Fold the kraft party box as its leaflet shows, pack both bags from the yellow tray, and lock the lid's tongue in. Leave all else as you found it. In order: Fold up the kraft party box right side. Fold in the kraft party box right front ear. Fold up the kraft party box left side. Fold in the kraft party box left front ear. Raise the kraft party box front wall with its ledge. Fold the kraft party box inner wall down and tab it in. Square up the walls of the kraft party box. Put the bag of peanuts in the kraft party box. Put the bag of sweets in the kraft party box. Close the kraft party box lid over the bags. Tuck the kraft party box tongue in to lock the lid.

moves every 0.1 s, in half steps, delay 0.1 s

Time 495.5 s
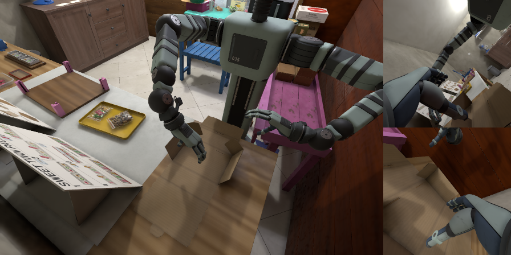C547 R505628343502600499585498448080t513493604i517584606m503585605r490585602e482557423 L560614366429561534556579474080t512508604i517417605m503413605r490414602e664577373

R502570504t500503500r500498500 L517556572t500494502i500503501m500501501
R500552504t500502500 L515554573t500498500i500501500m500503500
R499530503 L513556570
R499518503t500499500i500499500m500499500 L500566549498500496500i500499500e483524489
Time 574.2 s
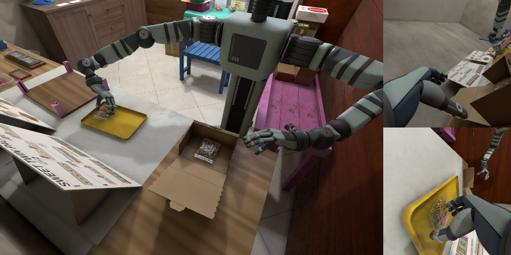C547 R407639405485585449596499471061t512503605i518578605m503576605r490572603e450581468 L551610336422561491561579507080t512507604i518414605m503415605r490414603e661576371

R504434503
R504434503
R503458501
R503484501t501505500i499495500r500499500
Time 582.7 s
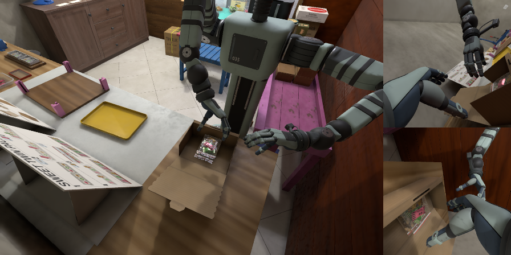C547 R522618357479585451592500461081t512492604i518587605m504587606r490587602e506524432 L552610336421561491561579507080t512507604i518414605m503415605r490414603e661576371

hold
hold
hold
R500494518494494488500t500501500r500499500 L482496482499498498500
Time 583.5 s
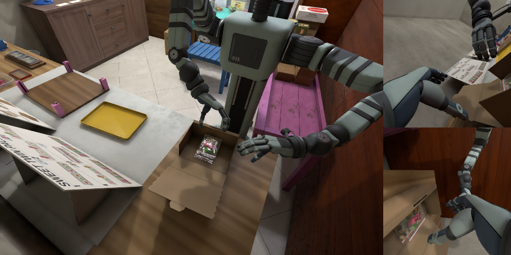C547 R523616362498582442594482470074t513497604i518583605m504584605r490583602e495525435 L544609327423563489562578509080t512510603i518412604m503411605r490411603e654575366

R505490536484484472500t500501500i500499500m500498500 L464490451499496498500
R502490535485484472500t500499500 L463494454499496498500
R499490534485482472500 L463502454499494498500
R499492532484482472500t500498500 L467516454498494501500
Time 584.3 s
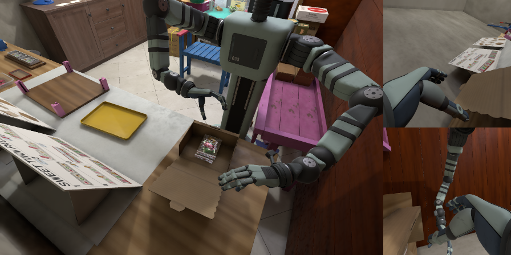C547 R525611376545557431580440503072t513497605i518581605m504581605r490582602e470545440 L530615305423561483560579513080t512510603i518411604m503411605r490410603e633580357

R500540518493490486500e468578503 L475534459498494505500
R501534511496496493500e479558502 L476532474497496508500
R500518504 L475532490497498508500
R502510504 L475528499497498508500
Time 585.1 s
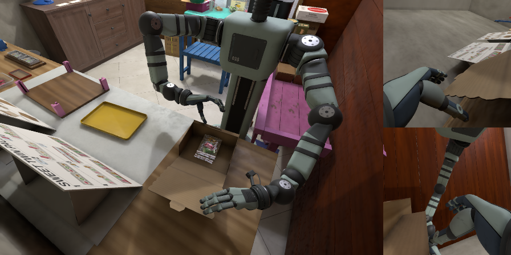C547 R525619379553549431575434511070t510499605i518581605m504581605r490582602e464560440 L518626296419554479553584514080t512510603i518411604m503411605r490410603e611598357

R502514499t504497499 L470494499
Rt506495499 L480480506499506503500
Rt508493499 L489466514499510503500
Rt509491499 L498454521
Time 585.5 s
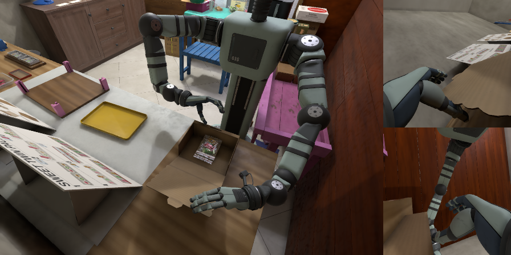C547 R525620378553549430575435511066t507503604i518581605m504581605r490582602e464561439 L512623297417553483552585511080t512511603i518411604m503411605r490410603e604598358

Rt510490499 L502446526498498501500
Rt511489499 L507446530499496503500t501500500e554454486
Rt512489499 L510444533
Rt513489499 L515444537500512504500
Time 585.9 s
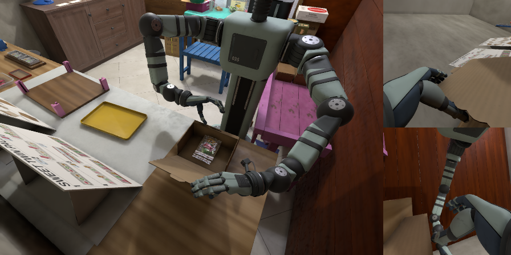C547 R525620378553548430575435511068t508501604i518581605m504581605r490582602e464561439 L513613302417552481551585512080t513511603i518411604m503411605r490410603e613590355

Rt514488498 L516444541498524510500
Rt514488498 L519448542499528512500t500498500
Rt514487497 L520450544500530509500
Rt515486497 L522466552501528506500t500499500
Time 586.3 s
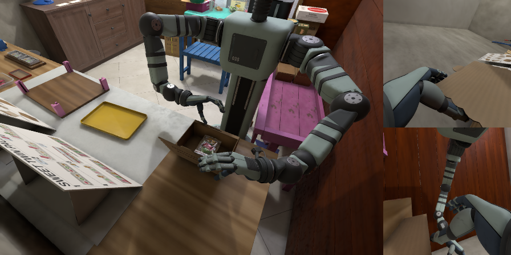C547 R525619378553548430575435512068t510501605i518581605m504581605r490582602e464561439 L516601312412547495547588503080t513510603i518411604m503411605r490410603e620584355

L525482557499524503500
Rt515485497 L526490561501524502500
Rt516485496 L526490561501524502500
L526490559501524502500
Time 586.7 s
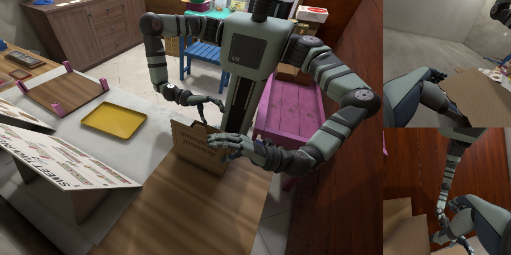C547 R526619378553548430575435512069t510500605i518581605m504581605r490582602e464561439 L523597326411544514544590493080t512510603i518411604m503411605r490410603e627581355

Rt517485496 L526490559500524500500
Rt517485496 L526490559500524500500t501500500
Rt517484495 L526492559500524500500e523502506
L526510556497522495500t502499500e522498507
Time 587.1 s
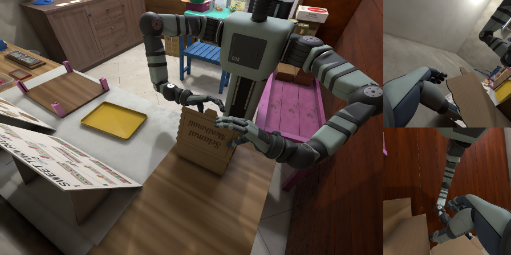C547 R526619379553548430575435512069t513500605i518581605m504581605r490582602e464560440 L529595339415544529542590485080t512510603i518411604m503411605r490410603e633580357

Rt516482494 L526530550495516487500
L518542545494508483500
L511544539494504483500t503499500
L506528524
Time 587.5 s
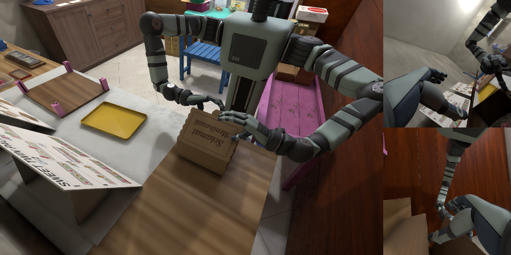C547 R526619378553548430575435512070t513499605i518581605m504581605r490582602e464560439 L533603349423554533550584478080t513508603i518411604m503411605r490410603e637576358

L503510510500500496500t502499500
Rt515483494 L499500503t502499500
L498498501t502499500
Rt515483494 Lt501499500
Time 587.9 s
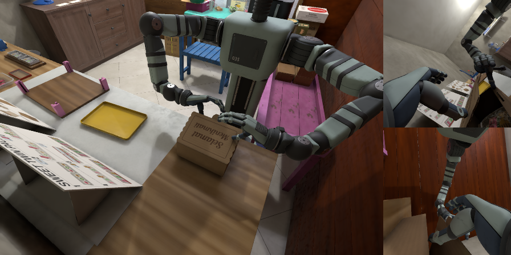C547 R526619378553548430575435512070t512499605i518581605m504581605r490582602e464560439 L534604351424556533551583478080t514506603i518411604m503411605r490410603e638575358

Rt515483494
Rt513484494 L496500502
Rt513485495
Rt513486495
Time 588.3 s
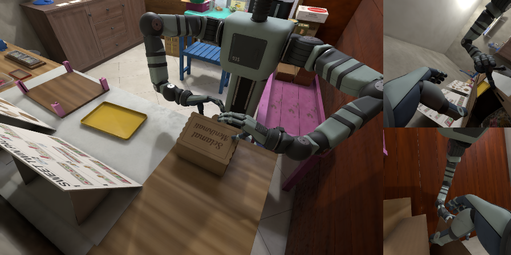C547 R526619378553548430575435512070t510498604i518581605m504581605r490582602e464561439 L533605350424556533551583478080t514505603i518411604m503411605r490410603e638575358

Rt510486496 L498498501
Rt511486496 Lt500501500
Rt510486496
Rt509486496 Lt499501500
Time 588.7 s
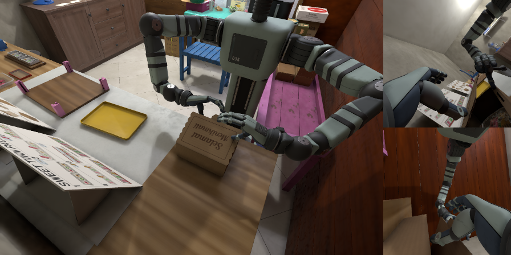C547 R526619378553548430575435512070t509499604i518581605m504581605r490582602e464561439 L533604350424556533551583478080t514505603i518411604m503411605r490410603e638575358

Rt508486496
Rt507486496
Rt507486496
Rt507486496
hold
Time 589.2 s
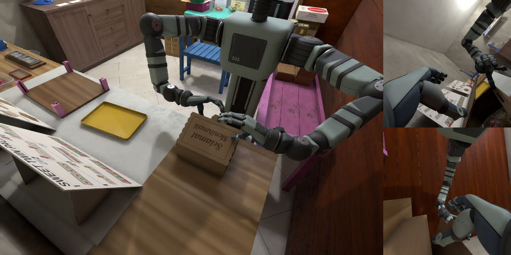C547 R526620378553548430575435512070t506499603i518581605m504581605r490582602e464561439 L533604350424556533551583478080t513505603i518411604m503411605r490410603e638575358

hold
hold
hold
hold
hold
hold
Lt501501500
hold
hold
hold
hold
hold
hold
hold
Lt501501500
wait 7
Lt502501500
hold
hold
hold
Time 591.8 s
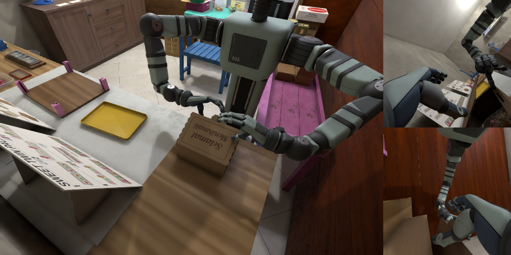C547 R526620378553548430575435512070t506499603i518581605m504581605r490582602e464561439 L533604350424556533551583478080t514505604i518411604m503411605r490410603e638575358

hold
Lt500500499
hold
hold
Lt500501500
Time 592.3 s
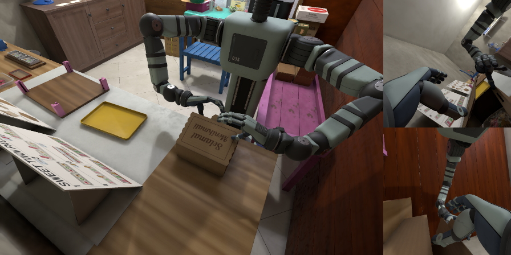C547 R526620378553548430575435512070t506499603i518581605m504581605r490582602e464561439 L533604350424556534551583478080t514505603i518411604m503411605r490410603e638575358

hold
hold
hold
hold
hold
hold
Lt499501500
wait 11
Lt500501499
hold
hold
Lt501501500
hold
hold
R497504504
R499498503
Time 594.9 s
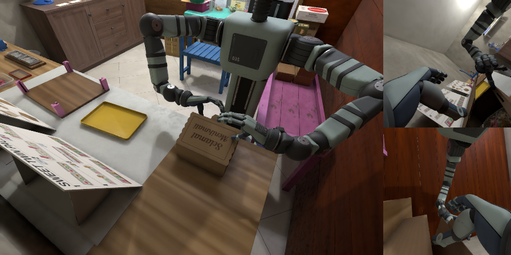C547 R526620378553548430575435512070t506499603i518581605m504581605r490582602e464561439 L533604350424556533551583478080t513505603i518411604m503411605r490410603e638575358

R498494501
R499490503
R504484507502510499500
R506478512501518497500t504500500i500498500m500498500r500498500
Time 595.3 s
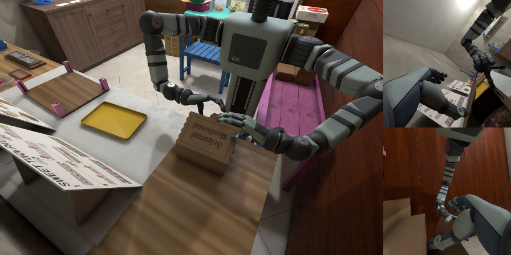C547 R526617378552549430575435510079t511489601i518581605m504581605r490582602e464559440 L533605350424556534551583478080t514505603i518411604m503411605r490410603e638575358

R502482513503522489500t501511503i500495500m500494500r500495500
R495490507505526479500t499517504i500492500m500491500r500492500
R490494503505526475500t499517503i500490500m500489501r500490500 L499500503
R490496503505526475500t499514501i500495500m500495500r500495500e473548527
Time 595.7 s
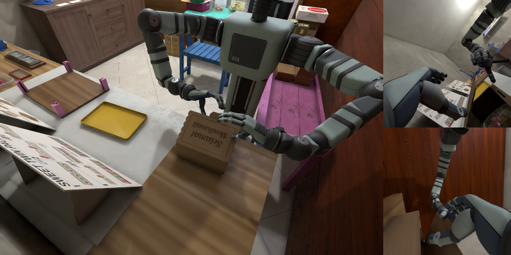C547 R526615379544546423568427495063t513499604i518575605m504575605r490576602e462559443 L533604350424556533551583478080t514505603i518411604m503411605r490410603e638575358

R490496503504526473500t500505500i500495500m500495500r500495500e473552530
R490496503506526472500t500504500i500496500r500496500e478554527
R490496503507526474500t500502500i500498500m500499500e481556528
R490496503505526475500t501511500i500494500m500497500e486554525 Lt499500500
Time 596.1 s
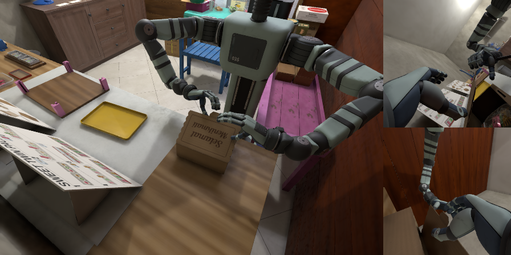C547 R523614379537542417549415479048t513508604i518569605m504569605r490569602e456569449 L533605350424556533551583478080t514505603i518411604m503411605r490410603e638575358

R490496503505526475500t500502500i500499500m500499500e489556523
R492496502505526475500t500505500i500496500m500498500e492560524
R492496502505526475500t500497500i500502500m499500500e496562522
R490496503505526475500t500498500e501568524
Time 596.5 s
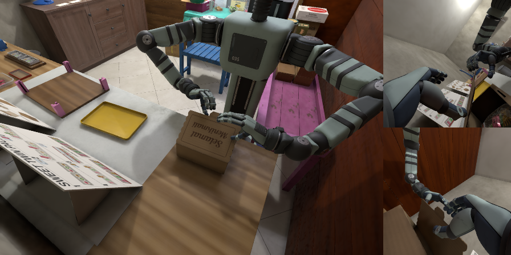C547 R521613379528539412527409468040t513514605i518566605m504567605r490568602e454581455 L533604350424556533551583478080t513505603i518411604m503411605r490410603e638575358

R492496502505526475500m500501500e505570522
R492494502505526475500e514572518 Lt501501500
R492494502505526475500e520572512
R492494502505526475500t500502500i500499500m500499500r500499500e527574509
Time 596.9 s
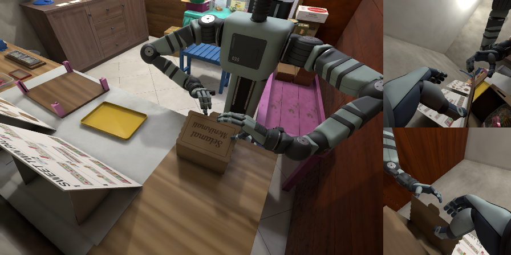C547 R518612379518539410502408461044t513512604i518568605m504568605r490568602e455597460 L533604350424556533551583478080t513505603i518411604m503411605r490410603e638575358

R494498496505524475500t500505500i500495500m500495500r500495500e532572501
R495502489504522478500t500506500i500494500m500494500r500494500e537564493
R496508479503514487500t500509500i500491500m500492500r500491500e529544494
R497514472t500510500i500490500m500491500r500490500e518524500
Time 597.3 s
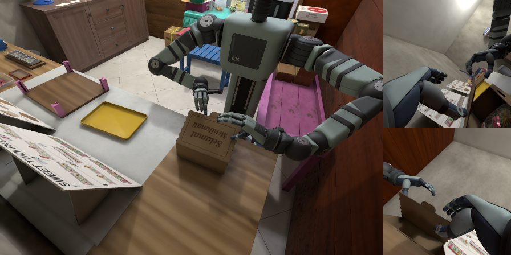C547 R517612377509541409479412458035t513516605i518563605m504563605r490563602e462612460 L533605350424556533551583478080t513505603i518411604m503411605r490410603e638575358

R496514471t500504500i500495500m500495500r500495500e510514502
R496510475500500500500t500504500i500495500m500495500r500495500e507512501
R497506486m500499500e505508502
Rt500510497i500494498m500498499
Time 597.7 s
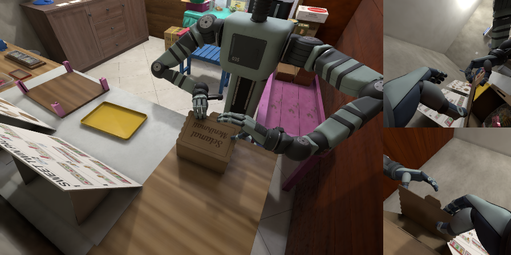C547 R516615370508541409478412458020t513523605i518555605m504556605r490556602e464616461 L533605350424556534551583478080t513505603i518411604m503411605r490410603e638575358

Rt500501500i500499500m500498500 Lt500501500
Rt500504499i500497499m500499500r500497500 Lt500503500
Rt501508498i500494499m500497500r500495500 Lt499504500
Rt502518493i499489496m500495498r500495500
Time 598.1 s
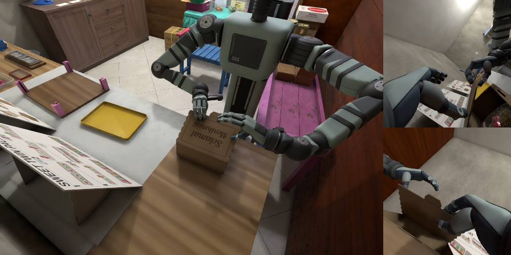C547 R516615370508541409478412458013t513527604i518552605m504554605r490553602e465617461 L533605350424556533551583478080t513507604i518411604m503411605r490410603e638575358

Rt502521491i499487495m500493497r500496500 Lt499504499
Rt501515493i500491496m500495498 Lt500502500
Rt501512495i500490497m500497499r500498500
Rm500497500r500496498
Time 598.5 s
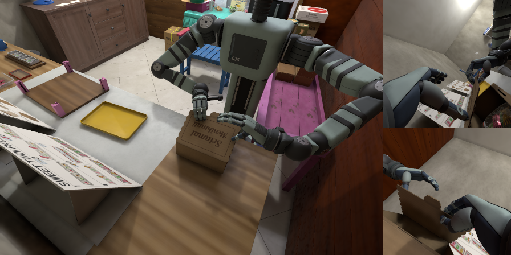C547 R516615370508541409478412458000t514537601i517547603m504549603r490549603e465617461 L533605350424556533551583478080t512510603i518411604m503411605r490410603e638575358

Rt502512494i499489496r500495498
Rt502514494i499488495m500496499
Rt502515493m500496499r501497499
Ri500488495 Lt501502499
L500498504500498500500t500498500i500505501m500502500r500501500
Rr500497499 L498490523504490503500t500494501i500509501m500505500r500504500
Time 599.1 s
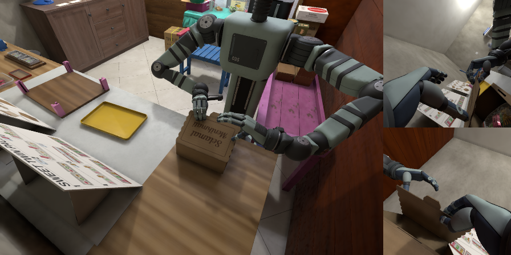C547 R516615370508541409478412458000t514537601i517546604m503548604r490548602e464617461 L533605350424556533551583478080t512510603i518411604m503411605r490410603e638575358

L499482541510478506500t500490501i500512501m500509500r500508500
L499484538516474510500t500489501i500511500m500511500r500510499
L499490525522474513500t500489500i500511500m500511500r500510499
L497496517522474513500t500489500i500511500m500511500r500510500
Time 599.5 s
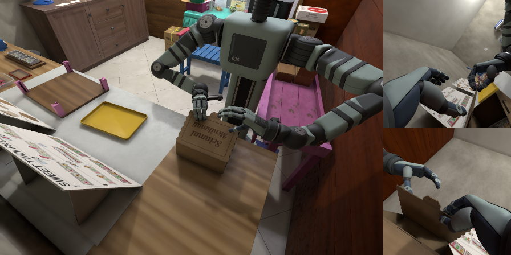C547 R516615370508541409479412458000t514537602i518546604m503547604r490548602e464617461 L532602356418550527550586491068t512501604i518423605m503419605r490418602e643575360

L497498517522474513500t500488500i500506500m500511500r500511500
Rt502516493i499488495m500496498 L498496519523474515500t500494500i500505500m500511500r500511500
L498496519525474514500t500495500i500504500m500505500r500505500
L496496518524474512500t500496500m500504500r500505500
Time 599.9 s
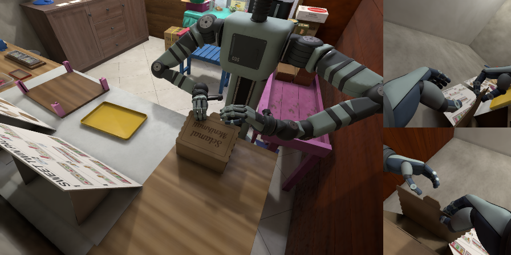C547 R516615370508541409479412458000t514537602i518546604m503547604r490548602e464617461 L532601360408535516538591519043t512489604i518433605m503434605r490432602e645582361

L496496518522476513500t500501500i500501500m500500501
Rt502517492i499487495m501495498 L493498522520478512500t501494500i500503500m500503500
L489502523517480511500t501500500i500501500m500501500r500501500
L481508525511488508500t500498500m500502499
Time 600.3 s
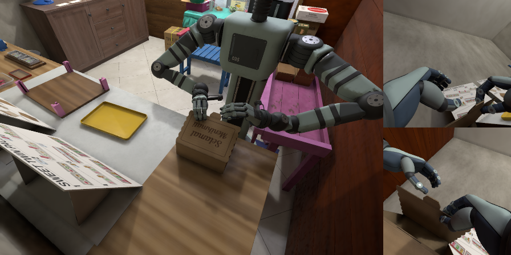C547 R516615370508541409478412458000t514537602i519546605m504547604r490548602e464617461 L530600363403525504524588540037t513486604i518437605m503436606r490436602e641590360

Ri497486494m500495498 L476514528504496503500m500499500
L483516524m500499500
L494516519m500499500
L500516513
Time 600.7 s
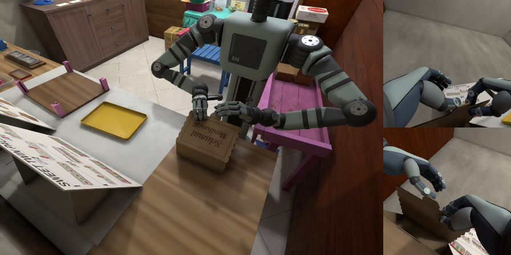C547 R516615370508541409478412458000t515536602i520545605m504547604r490547602e464617461 L527603367403523501521587544036t512485604i518437605m503436605r490436602e635594360

L502518508e498518505
L502520504
Rt501519491 L499518498
L495514491
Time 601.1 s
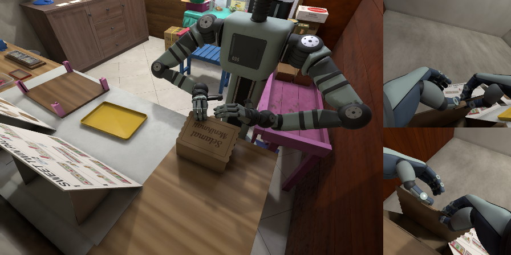C547 R516615370508541409478412458000t514536603i520545605m504546604r490547602e464617461 L527607369403522502521587544034t513483604i518437605m503436605r490436602e634598360

L494510488t499501500i500501500m500501500r500501500
L494506492t499497500i500505500m500505500r500505500
L496504497
L500504500i500505500m500505500r500505500
